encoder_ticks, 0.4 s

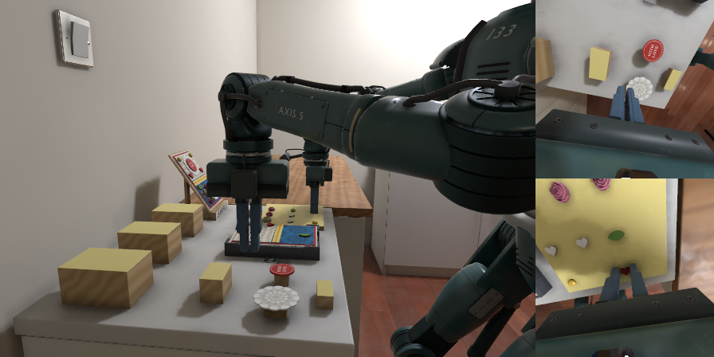R joints 74 55 -95 110 -105 77 -121, 410 -235 24, 0 0 -100, -1 -100 0, 19. L joints 64 39 -61 89 69 -100 -48, 510 223 98, 0 0 -100, -100 1 0, 5. Torso joints 367. Base. Camera 426 710 291, 11 -97 -19, -99 -12 0
2891,2669,968,3302,849,2921,668,19,2774,2493,1349,3059,2838,908,1504,5,367,0,0,2048

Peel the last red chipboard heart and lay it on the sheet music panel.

2895,2663,970,3302,851,2928,674,11,2774,2493,1349,3059,2839,908,1504,7,366,0,0,2048
